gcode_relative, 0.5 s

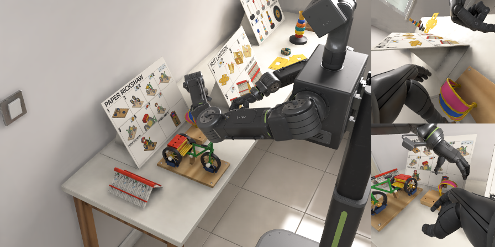R 399 -132 888, -8 66 -74, 99 11 0, 18, tips 13 18 104, 13 61 105, 5 37 62, -8 34 56, -18 33 49. L 576 -125 907, 27 0 -96, 2 100 0, 81, tips 13 16 100, 17 -95 101, 3 -96 102, -10 -96 99, -23 -93 81. Base. Camera -133 1268 1984, 39 -70 -60, -88 -48 0

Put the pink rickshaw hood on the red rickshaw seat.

T1 G91 G1 X0.0 Y0.0 Z0.0 A0.0 B0.0 C0.0 S18.1
T2 G91 G1 X1.4 Y0.3 Z-47.3 A-0.1 B-0.6 C0.0 S80.6
